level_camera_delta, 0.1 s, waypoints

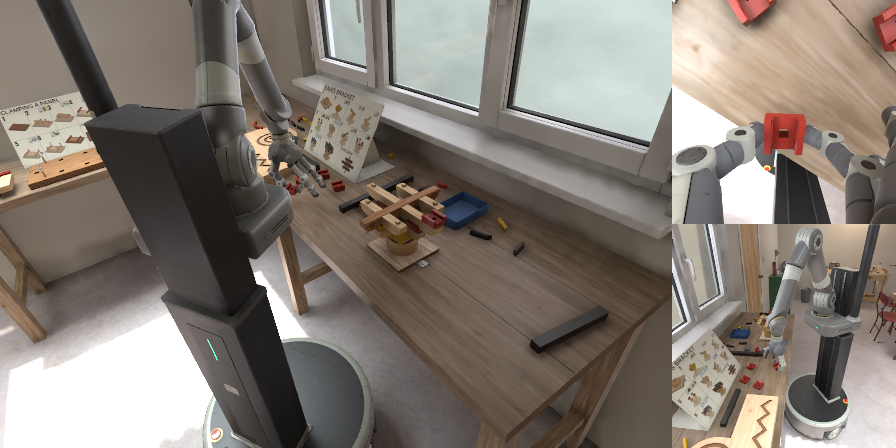R -237 685 1207, 1 100 -1, 92 -1 -39, 36, tips 0 -31 175, 30 108 169, 0 28 178, -30 108 169. Base. Camera 754, -7 58 81, 99 11 0

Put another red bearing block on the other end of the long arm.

R548453468500481500486t500518494i500490506m500474491r500490505 B500500500
